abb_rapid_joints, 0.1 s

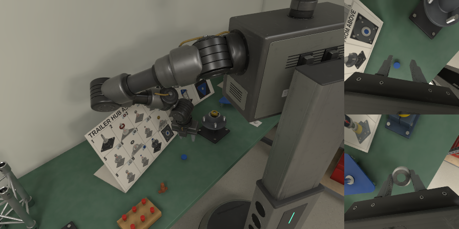R joints 77 35 -124 115 -59 -46 13, 429 -293 89, 30 -14 -94, -44 -90 0, 45. L joints 50 59 -108 139 -39 -58 -79, 253 263 106, 22 -18 -96, -62 -79 1, 47. Torso joints 894. Base. Camera -504 556 885, 75 -22 -62, -32 -95 -4
T_ROB_R: MoveAbsJ [76.8,35.3,-124.4,114.9,-59.2,-45.6,13.2], vmax, fine, tool0;
T_ROB_R: g_MoveTo 44.9;
T_ROB_L: MoveAbsJ [50.2,58.8,-107.8,139.0,-39.3,-58.4,-78.5], vmax, fine, tool0;
T_ROB_L: g_MoveTo 47.1;
Set_torso [893.9];
Set_base [0.0,0.0,0.0];

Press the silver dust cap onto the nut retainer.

T_ROB_R: MoveAbsJ [77.9,28.9,-125.2,118.4,-62.2,-47.0,14.1], vmax, fine, tool0;
T_ROB_R: g_MoveTo 35.1;
T_ROB_L: MoveAbsJ [34.0,66.8,-100.8,134.3,-17.1,-53.3,-110.7], vmax, fine, tool0;
Set_base [0.1,0.0,0.0];
